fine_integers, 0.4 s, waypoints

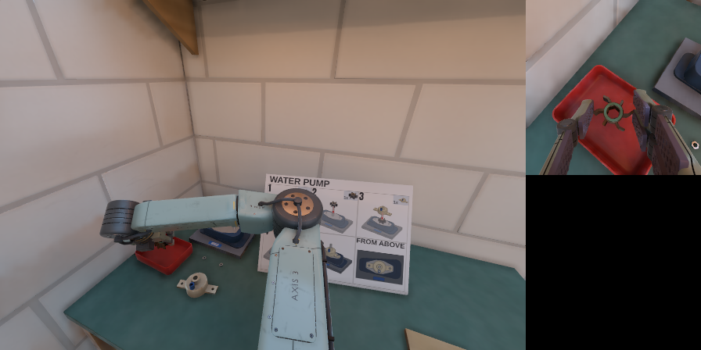R 745 303 76, 60 10 -79, 17 -99 0, 47. Base. Camera 248 -3 544, 90 -3 -44, -4 -100 0
74471,30300,7602,-29149,-2513,-9864,4700,0,0,0

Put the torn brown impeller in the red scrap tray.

74450,30213,3522,-29143,-2525,-9879,3560,3,0,-6
